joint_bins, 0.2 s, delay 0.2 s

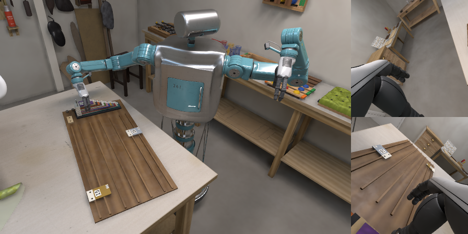R joints -40 46 63 97 97 -89 -72, 219 -564 116, -1 0 -100, 74 67 -1, 69, tips 15 4 124, 21 89 125, 3 88 125. L joints -8 87 72 123 100 -108 32, 315 411 450, 0 0 -100, -100 0 0, 96, tips 15 12 123, 21 -106 124, 4 -106 125. Torso joints 320. Base. Camera 1277 176 937, -79 -15 -59, -23 97 5

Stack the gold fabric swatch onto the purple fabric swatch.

148 144 96 128 123 146 147 183 128 128 128 128 128 128 128 128 128 128 128 128 128 128 128 128 255 128 128 128 128 128 128 128 128 128 128 128 128 128
